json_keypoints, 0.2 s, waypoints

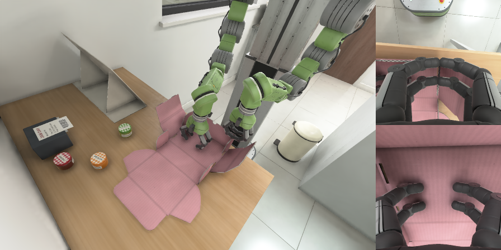R 533 -34 1, 1 0 -100, 1 100 0, 45, tips 19 -30 131, 18 31 130, -18 31 131, -18 -31 131. L 444 103 79, -5 0 -100, 1 100 0, 0, tips 19 8 131, 18 -5 130, -18 -7 130, -18 5 129. Base. Camera 981 202 619, -59 -37 -72, -63 77 11
{"right": {"points": [531.6, -34.7, 120.7, 532.9, -66.5, 0.6, 533.7, -1.8, 0.9], "thumb": [18.8, -30.1, 130.7], "index": [18.4, 30.6, 130.4], "middle": [-18.4, 30.9, 130.7], "ring": [-18.4, -31.0, 130.6]}, "left": {"points": [450.0, 103.1, 198.9, 443.8, 113.3, 79.1, 443.6, 93.3, 79.1], "thumb": [18.6, 7.9, 130.7], "index": [18.4, -4.7, 130.3], "middle": [-18.4, -6.7, 130.3], "ring": [-18.4, 5.4, 129.0]}, "base": [0.0, 0.0, 0.000]}

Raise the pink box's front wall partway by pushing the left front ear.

{"right": {"points": [529.3, -36.6, 104.7, 529.6, -72.0, -15.3, 530.2, -1.3, -15.4], "thumb": [19.3, -32.9, 132.9], "index": [18.4, 33.6, 133.4], "middle": [-18.4, 33.2, 132.4], "ring": [-18.4, -31.9, 133.3]}, "left": {"points": [491.7, 103.3, 195.6, 462.7, 112.9, 79.1, 462.6, 92.9, 79.3], "thumb": [18.6, 6.3, 129.7], "index": [18.4, -2.0, 128.5], "middle": [-18.4, -3.3, 128.5], "ring": [-18.4, 2.7, 128.5]}, "base": [0.0, -0.2, 0.000]}
